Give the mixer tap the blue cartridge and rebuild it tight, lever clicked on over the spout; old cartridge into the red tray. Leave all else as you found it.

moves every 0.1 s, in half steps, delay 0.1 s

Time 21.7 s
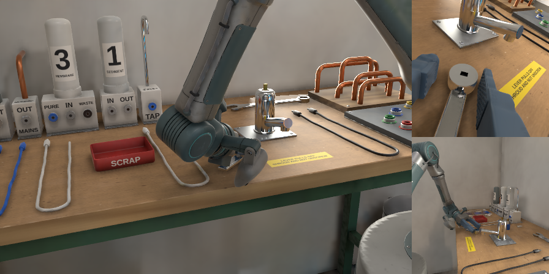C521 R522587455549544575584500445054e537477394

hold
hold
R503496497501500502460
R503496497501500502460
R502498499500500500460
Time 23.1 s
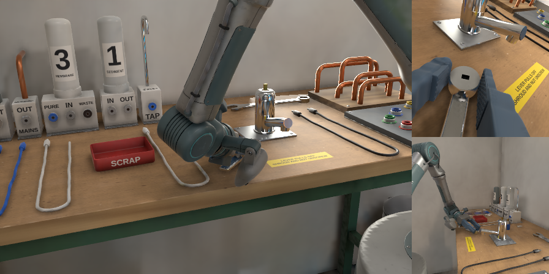C521 R522587456549544575584500445038e538477394

R503470497
R503460497
R503454497501500502500
R502454499504502505500
R499464498510506518500
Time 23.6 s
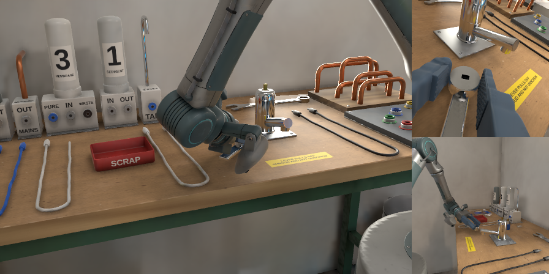C521 R522578456549544575584501445038e545471392

R496476498515510534500
R493492498523516556500
R489504499529522577500
R482512500531528591500
R476512502531532601500
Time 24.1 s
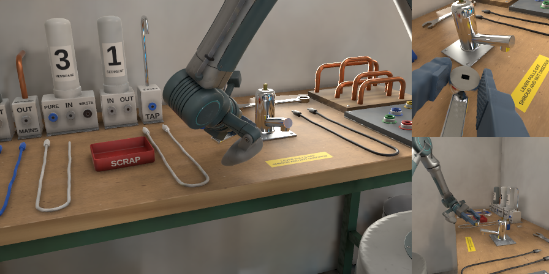C521 R519576456537550578562549439038e552467390

R473512502528536604500
R471508503522538606500
R468508505518538607500
R468508505515538607500
R468510505510538603500
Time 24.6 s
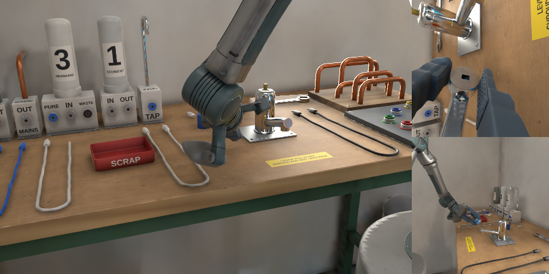C521 R511579457512558581470579447038e557465390

R470512504506538599500
R474512506502536597500
R477512506499534594500
R483512504497528578500
R487512503496520558500
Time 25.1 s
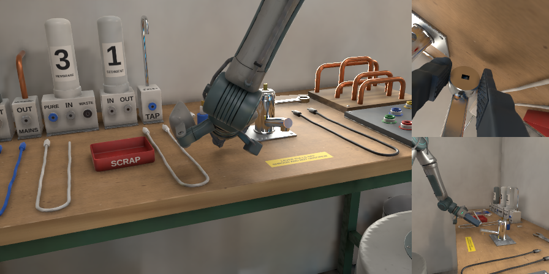C521 R503583459489557581406521472038e557465391

R493512501497512534500
R500512500498506517500
R502508499
R502504499
hold
